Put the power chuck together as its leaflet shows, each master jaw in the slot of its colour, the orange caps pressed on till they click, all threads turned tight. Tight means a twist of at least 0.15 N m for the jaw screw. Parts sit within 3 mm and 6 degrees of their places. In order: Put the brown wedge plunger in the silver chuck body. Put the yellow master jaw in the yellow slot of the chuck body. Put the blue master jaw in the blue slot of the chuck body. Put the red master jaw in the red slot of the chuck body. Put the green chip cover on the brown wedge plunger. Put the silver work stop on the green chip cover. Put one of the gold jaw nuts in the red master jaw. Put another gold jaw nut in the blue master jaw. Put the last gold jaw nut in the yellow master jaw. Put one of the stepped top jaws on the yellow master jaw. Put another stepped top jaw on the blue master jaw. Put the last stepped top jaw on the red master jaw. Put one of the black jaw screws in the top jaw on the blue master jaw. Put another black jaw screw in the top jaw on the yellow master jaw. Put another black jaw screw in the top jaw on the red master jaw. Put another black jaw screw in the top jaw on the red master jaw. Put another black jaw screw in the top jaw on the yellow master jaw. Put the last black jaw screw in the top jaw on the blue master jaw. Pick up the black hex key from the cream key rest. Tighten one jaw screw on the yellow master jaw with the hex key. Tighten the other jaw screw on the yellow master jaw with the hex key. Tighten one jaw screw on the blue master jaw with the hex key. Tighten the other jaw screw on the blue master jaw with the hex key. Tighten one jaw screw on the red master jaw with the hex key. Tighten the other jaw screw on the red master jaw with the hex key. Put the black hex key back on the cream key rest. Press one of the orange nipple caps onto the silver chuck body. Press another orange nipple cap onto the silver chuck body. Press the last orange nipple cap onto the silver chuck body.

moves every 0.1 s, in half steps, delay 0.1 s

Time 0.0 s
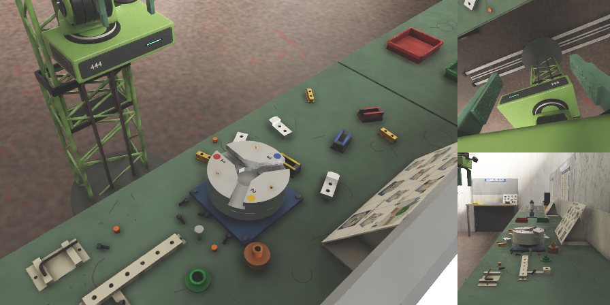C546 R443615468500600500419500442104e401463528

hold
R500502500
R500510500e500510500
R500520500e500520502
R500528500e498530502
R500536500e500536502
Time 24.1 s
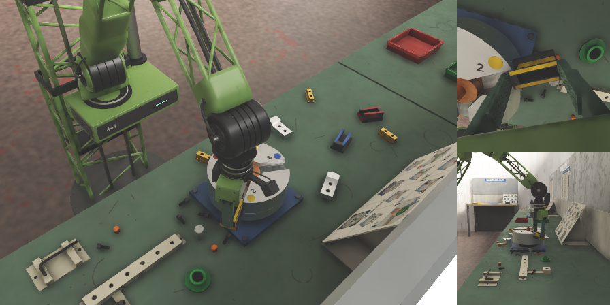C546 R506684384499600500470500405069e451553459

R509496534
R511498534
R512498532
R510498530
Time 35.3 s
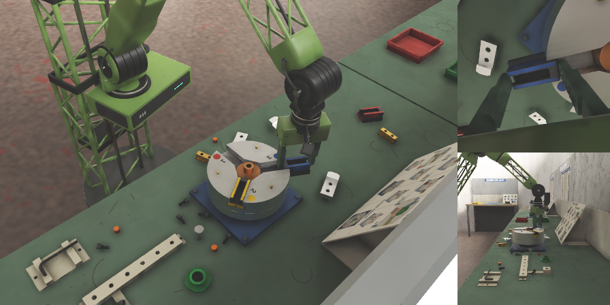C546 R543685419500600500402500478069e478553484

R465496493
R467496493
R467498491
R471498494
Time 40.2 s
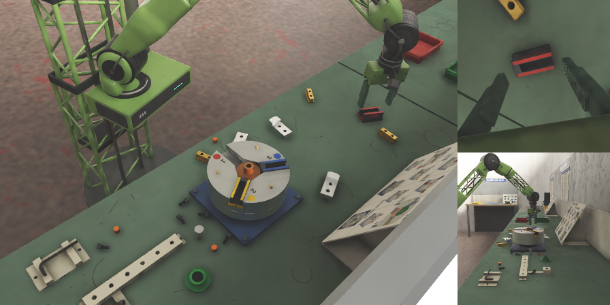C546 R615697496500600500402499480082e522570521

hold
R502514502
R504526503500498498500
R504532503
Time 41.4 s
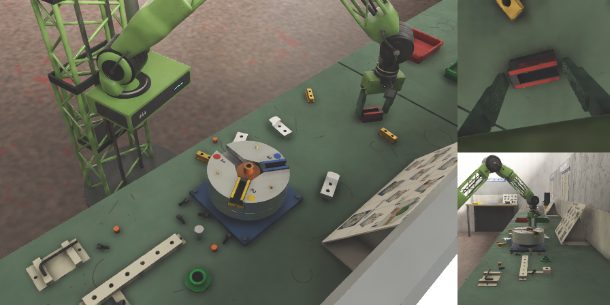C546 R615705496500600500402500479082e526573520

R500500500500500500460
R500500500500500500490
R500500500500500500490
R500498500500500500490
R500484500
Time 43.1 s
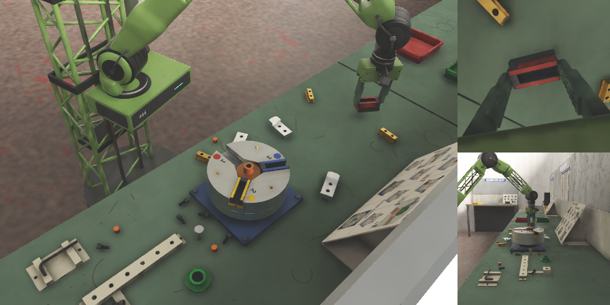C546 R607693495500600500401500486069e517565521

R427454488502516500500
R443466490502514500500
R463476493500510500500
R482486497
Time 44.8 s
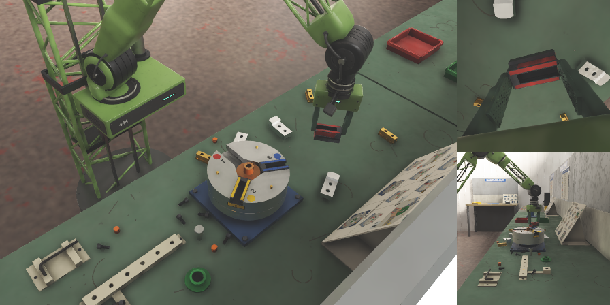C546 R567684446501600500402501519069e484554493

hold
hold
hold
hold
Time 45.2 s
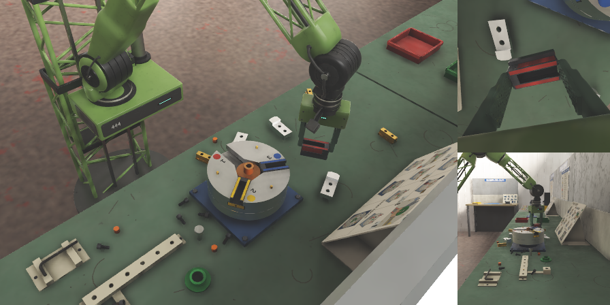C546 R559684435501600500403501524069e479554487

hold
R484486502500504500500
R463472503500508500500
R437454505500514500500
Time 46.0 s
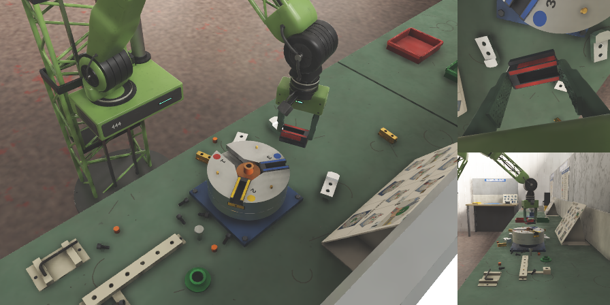C546 R542673437501600500408501538069e464544493

R381482511502526502500
R380492509500528500500
R380496509500528500500
R381502509500528502500
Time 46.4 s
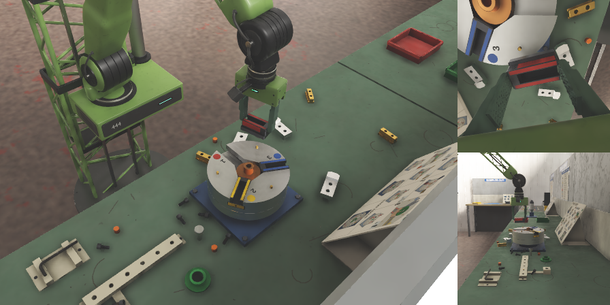C546 R517669439501600500417501556069e446536499

R385512510500528502500
R406538509500522502500
R430562506500516502500
R464564501502508502500
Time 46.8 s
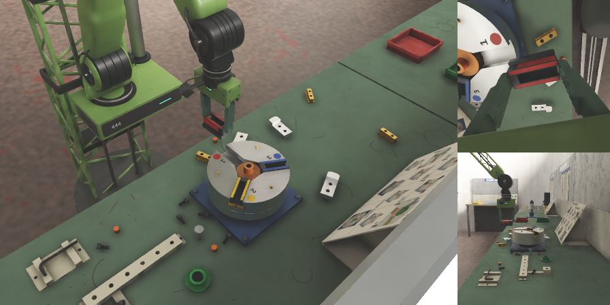C546 R493673441501600500429501571069e434532503

R486544502502504500500
R498522502
R500510500
hold
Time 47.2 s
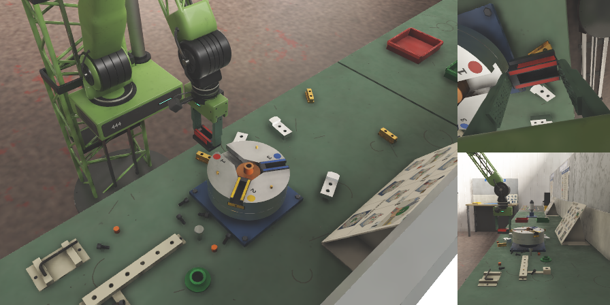C546 R488684442500600500432500574069e436534498

hold
hold
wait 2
R502496502
R504498503
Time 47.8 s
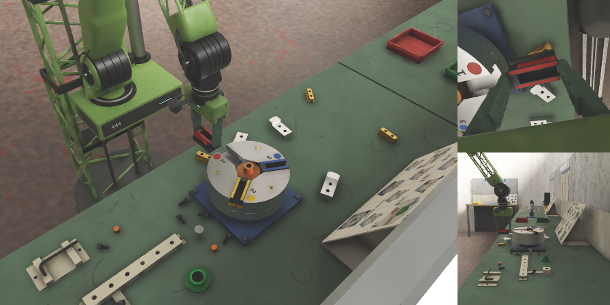C546 R488684441500600500432500574069e437534498

hold
hold
hold
R505496493
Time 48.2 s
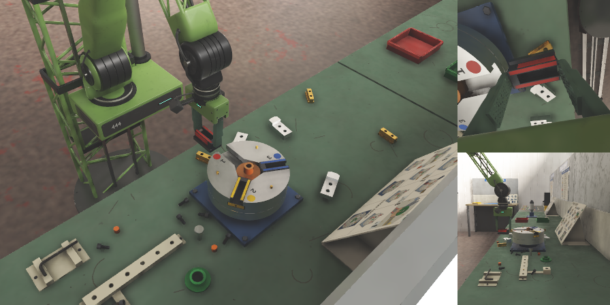C546 R489684442500600500432500574069e437534498

R512496484
R515496482
R512496486498500500500
R510496487
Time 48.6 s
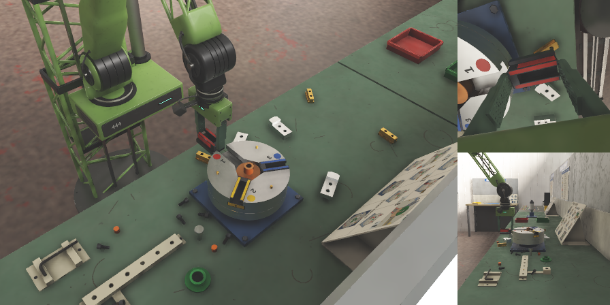C546 R491684439500600501432500574069e438535496

R510498489
R510498489
R512498488
R519496480
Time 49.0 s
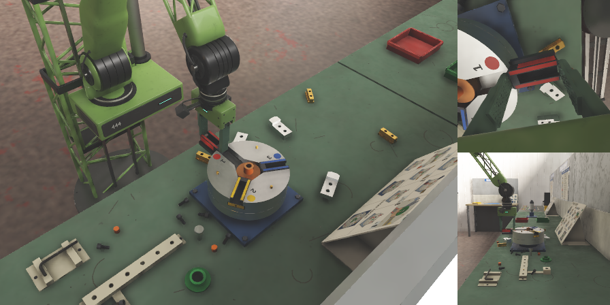C546 R493684436500600500432500574069e440536494

R522496477
R524496473
R524496475
R524496473
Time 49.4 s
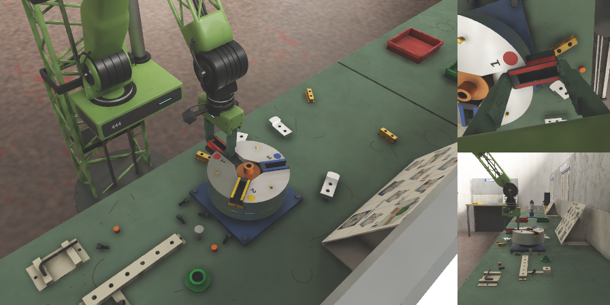C546 R498684431500600500432500574069e443537491

R522496475
R519496479
R514496484
R512496488
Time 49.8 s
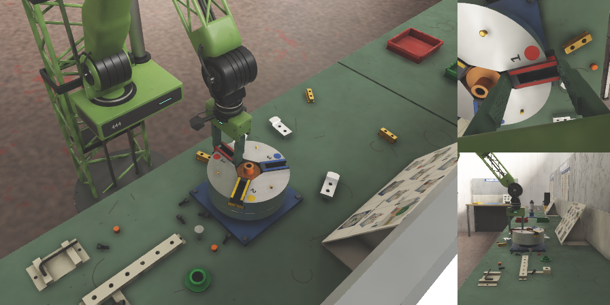C546 R502684426500600500432500574069e446540488

R509496491
R505496497
hold
hold
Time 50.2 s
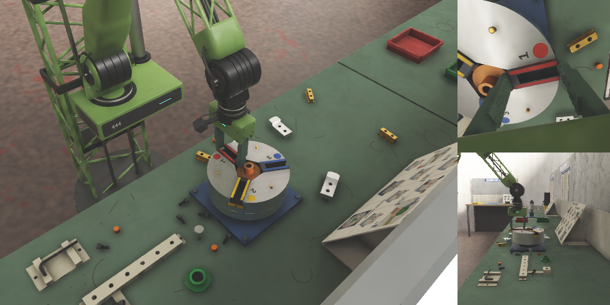C546 R504684425500600500432501574069e447540486

R500500500500500500510
R500500500500500500505
hold
hold
hold
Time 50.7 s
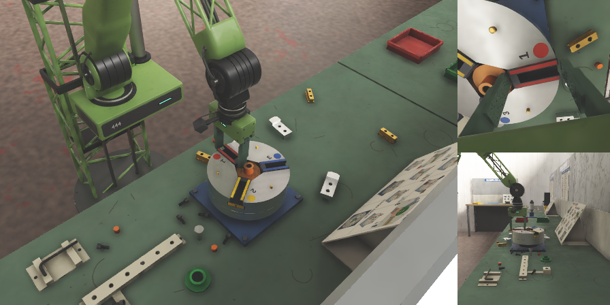C546 R504684425500600500432501574074e447540486

R500500500
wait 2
R500480500
R499460496500500500495
R490462470
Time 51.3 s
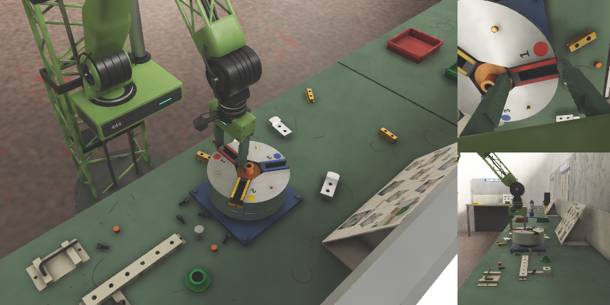C546 R504681425500600500432501574074e447540487

R485478437500500500489
R477494406
R474500387500500500493
R471506377
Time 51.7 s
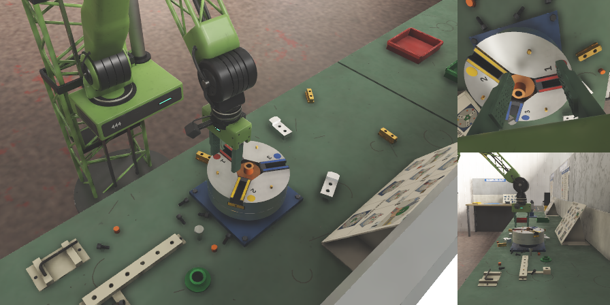C546 R500677410501600500432500574061e444541483

R469508376498500500494
R469514378
R473526379500500502497
R474546387
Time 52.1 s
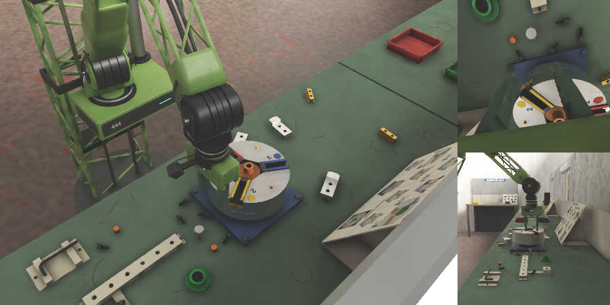C546 R494679383501600500432501574049e444548466

R475564395
R477576408
R481580419
R486564439
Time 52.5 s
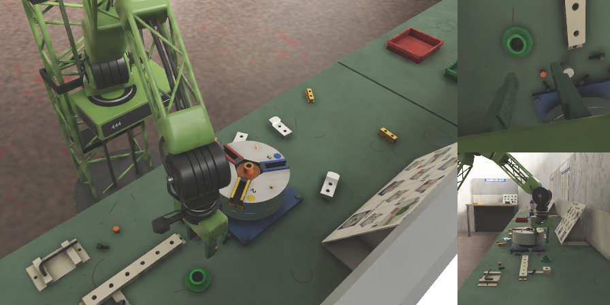C546 R489693362500600501432499574048e446560447

R492544460
R497520481
hold
hold
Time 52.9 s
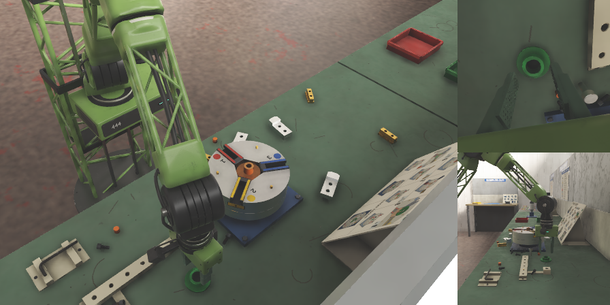C546 R487701354500600500432500574048e448567437

hold
R502518500
R502536500
R500540500
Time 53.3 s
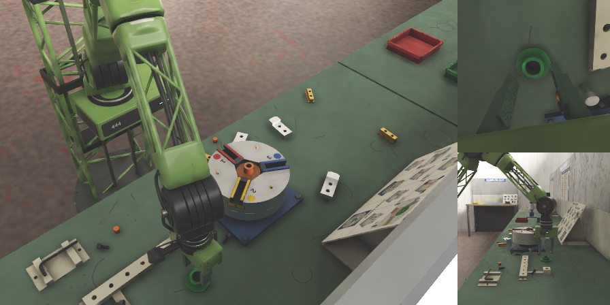C546 R487704355500600500432500574048e448568437

R500528500
R500514500
hold
R500500500
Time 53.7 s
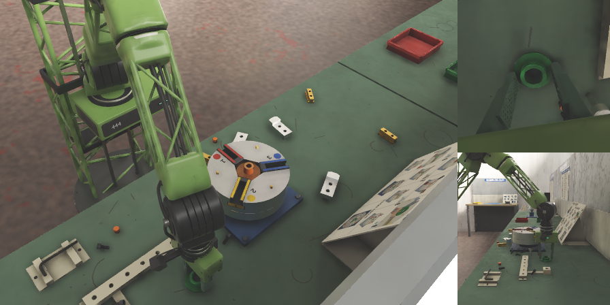C546 R487709355500600500432500574048e449570434

R500500500500500500460
R500502500500500500460
R500500500500500500460
R500500500500500500460
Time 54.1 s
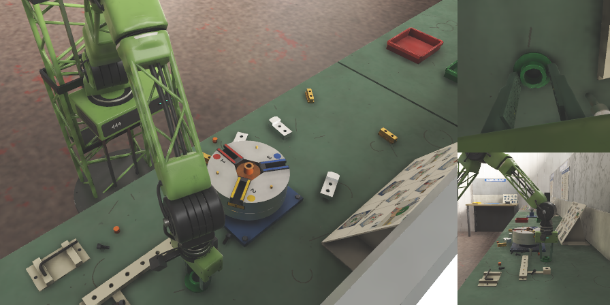C546 R487709355500600500432500574036e449571434

hold
hold
R500492500
R500476500
R500466500
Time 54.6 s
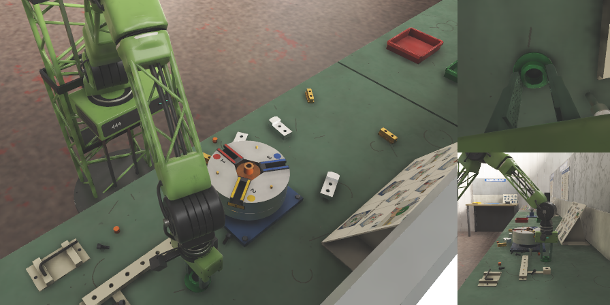C546 R487709355500600500432500574035e449570434

R500464500
R500472500
hold
R500496500
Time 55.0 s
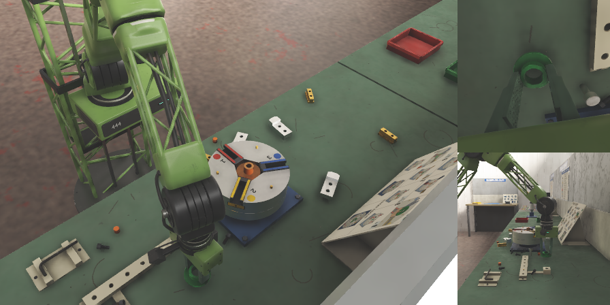C546 R487702355500600500432500574035e448567437

hold
hold
R505482511
R512462526
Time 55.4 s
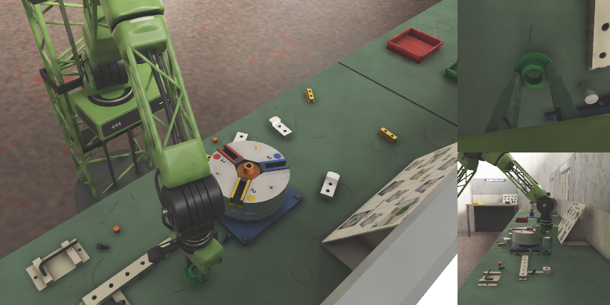C546 R487701355500600500432500574035e448567437

R522432546
R528416557
R532410571
R539420582
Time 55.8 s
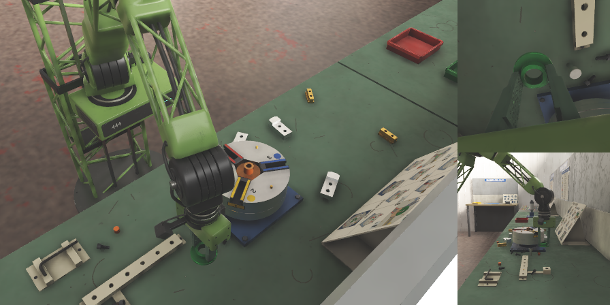C546 R491689363500600500432500574035e447560447

R545442595
R550460604
R553482609
R555494611
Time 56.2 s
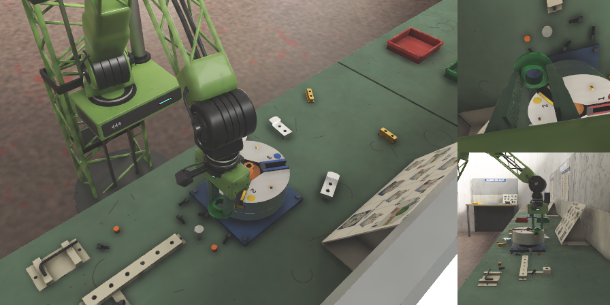C546 R501676383500600499432500574035e448550464

R553498609
R548498602500500498500
R536498576
R523500550
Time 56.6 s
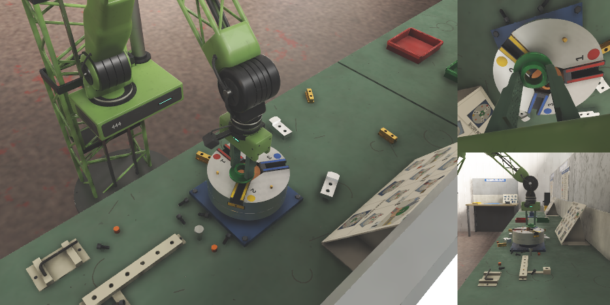C546 R512675406500600499432501574035e451544478

R513500524
R505498511
hold
hold
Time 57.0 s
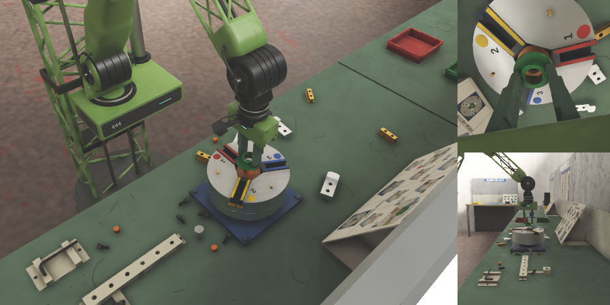C546 R515675413500600499432501574035e451543482

hold
R500502500
R502508500
R502510498
R500510498
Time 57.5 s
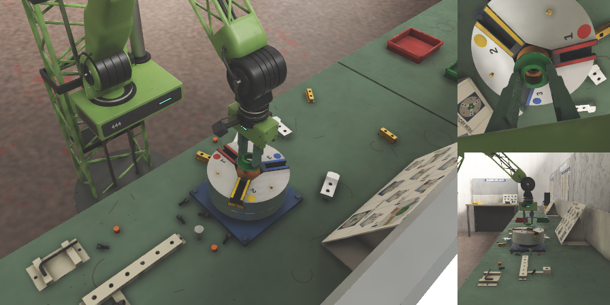C546 R515676413500600500432501574035e452544482

R500510500
R500512500
R500512500
R500510500
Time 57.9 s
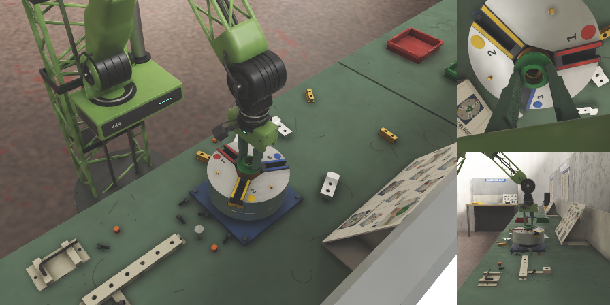C546 R515678413500600500432501574035e453544480

R502496500
hold
hold
R500500500
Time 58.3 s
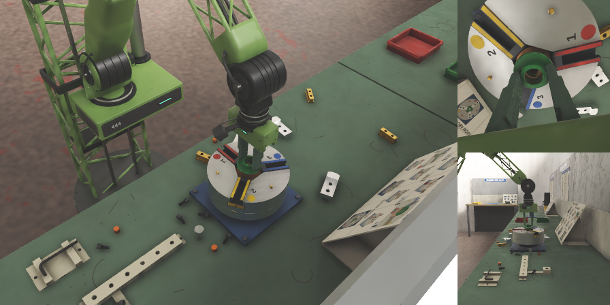C546 R515678413500600499432501574035e453544480

hold
hold
R500490500502500502500
R500482500
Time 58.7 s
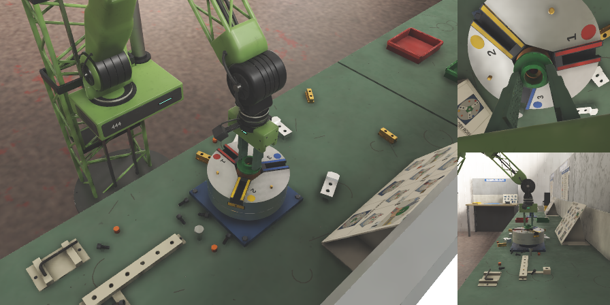C546 R515678413500600500432500574035e453544480

R500486500
hold
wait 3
R498500500
hold
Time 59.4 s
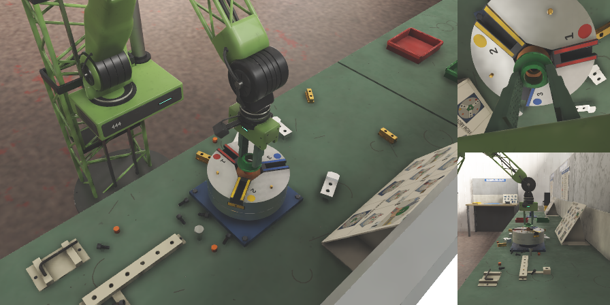C546 R515676413500600500432499574035e452544481

hold
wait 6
R500500500
R500506500
R500510498
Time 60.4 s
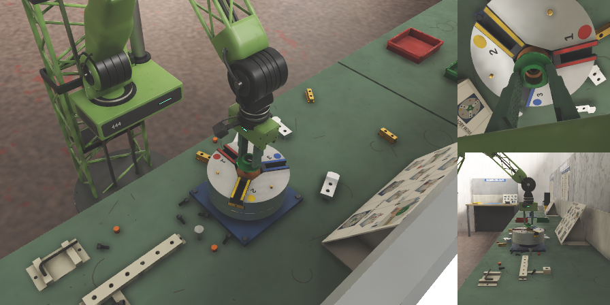C546 R515676413500600500432500574035e452544481

R502510498
R502510500
R500510500
R500510500
